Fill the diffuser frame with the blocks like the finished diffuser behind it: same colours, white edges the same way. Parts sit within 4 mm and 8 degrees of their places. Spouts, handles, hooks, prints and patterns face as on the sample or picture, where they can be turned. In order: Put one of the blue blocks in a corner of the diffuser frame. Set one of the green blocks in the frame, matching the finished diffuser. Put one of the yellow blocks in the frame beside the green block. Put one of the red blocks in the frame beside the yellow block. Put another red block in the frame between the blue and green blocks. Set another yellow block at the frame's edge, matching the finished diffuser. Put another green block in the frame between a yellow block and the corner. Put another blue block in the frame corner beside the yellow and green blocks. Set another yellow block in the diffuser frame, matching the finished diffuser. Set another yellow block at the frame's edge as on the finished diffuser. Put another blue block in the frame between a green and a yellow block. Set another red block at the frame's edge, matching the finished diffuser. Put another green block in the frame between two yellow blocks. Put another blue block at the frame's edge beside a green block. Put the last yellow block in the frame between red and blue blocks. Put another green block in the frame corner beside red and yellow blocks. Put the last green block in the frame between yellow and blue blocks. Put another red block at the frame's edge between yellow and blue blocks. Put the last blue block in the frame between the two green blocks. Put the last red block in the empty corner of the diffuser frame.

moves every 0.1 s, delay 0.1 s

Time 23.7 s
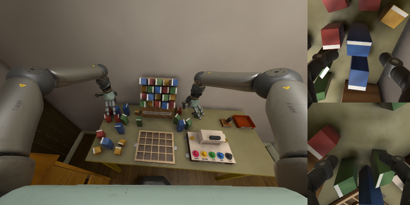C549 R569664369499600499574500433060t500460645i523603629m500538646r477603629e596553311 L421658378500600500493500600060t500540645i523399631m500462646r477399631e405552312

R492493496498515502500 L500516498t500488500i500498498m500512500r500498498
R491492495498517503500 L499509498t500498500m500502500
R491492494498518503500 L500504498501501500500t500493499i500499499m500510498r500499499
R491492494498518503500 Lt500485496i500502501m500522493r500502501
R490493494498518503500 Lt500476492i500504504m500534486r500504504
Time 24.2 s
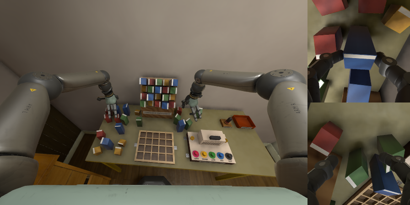C549 R565661367495600497553500415060t500460645i523603629m500538646r477603629e598553310 L422666378500600501493499600040t500531645i523400632m500473646r477400632e407557312

R490494495499518503500 L500496499t500477492i500506505m500533486r500506505
R491494495499518503500 L500492499t500476491i500505504m500533485r500505504
R491494494499518503500 L501484499i500505504r500505504
R491495494499518503500 L500478498t500477492i500504503r500504503
R491495494500518504500 L500477498i500503502r500503502
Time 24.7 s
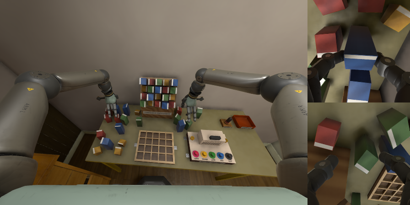C549 R559658365489599498521500402060t500460645i523603629m500538646r477603629e602555308 L422663378500600501494499600034t500528644i523408638m500476646r477408638e406555311

R490496494500518504500 L500480498
R491498494500517503500 L501488498
R490499494500518503500 Li500501501r500501501
R490500495501518504500 L500499499
R490502494501518504500
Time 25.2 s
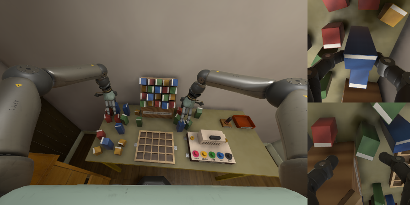C549 R554657363483598503486500401060t500460645i523603629m500538646r477603629e607558305 L422656378500600501494499600034t500528644i523411640m500476646r477411640e404551311

R491503494501518503500
R491504494501517503500
R491506494501516503500
R492507495501514503500e501508498
R494506496501511502500e500505499
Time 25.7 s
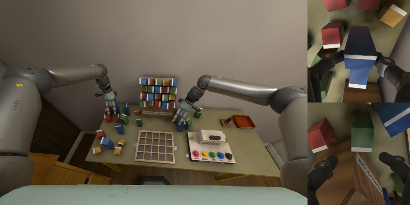C549 R548659361479597511454500411060t500460645i523603629m500538646r477603629e611563302 L422656378500600501494499600034t500528644i523413641m500476646r477413641e404551311

R497505496501507501500e499505500
R499502498e498504501
R500500499e498500502
hold
hold
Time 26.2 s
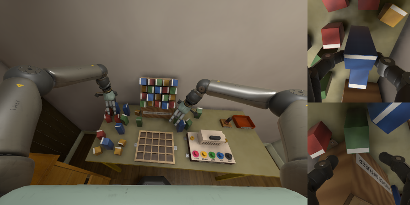C549 R547662360479597515444500417060t500460645i523603629m500538646r477603629e612565301 L422656378500600501494499600034t500528644i523413641m500476646r477413641e404551311

hold
hold
L499499498
hold
hold
hold
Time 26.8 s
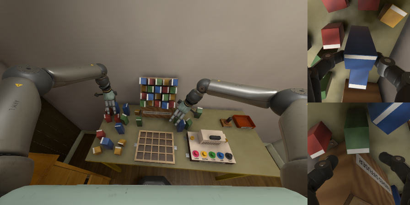C549 R547661360479597515445500417060t500460645i523603629m500538646r477603629e612564301 L421655378500600501494499600034t500528644i523413641m500476646r477413641e404550311

L500490498
L501479497
L506466494
L512456489
L521457481500501500500
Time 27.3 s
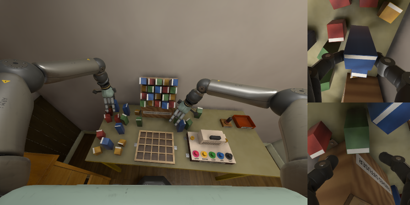C549 R547661360479597514445500417060t500460645i523603629m500538646r477603629e612564301 L423645377500600501494499600034t500528644i523413641m500476646r477413641e402546309

L530466474499502500500e496478494
R500499499 L537480469499503500500e500484497
L541492466500503500500
L542500464500503500500
L542502464499503499500
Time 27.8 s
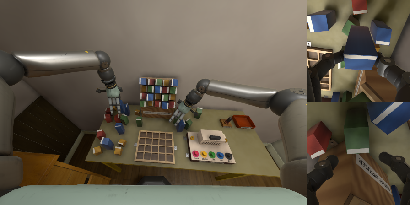C549 R547662360479597515445500417060t500460645i523603629m500538646r477603629e611564301 L441633362500600501498499600034t500528644i523413641m500476646r477413641e398536306

L542503464499503499500
L541504465499503499500
L541508465499503499500
L539514466500503500500e519506511
L533525471500502500500
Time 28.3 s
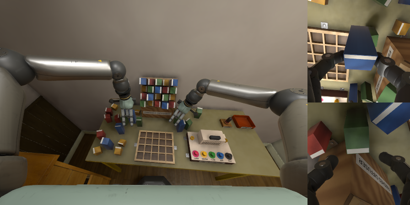C549 R547662360479597515445500417060t500460645i523603629m500538646r477603629e611564301 L464637343501600500504499600034t500528644i523413641m500476646r477413641e402538309

L529534475499502499500
L524538478
L519535483500501500500
L512526488
L505515494
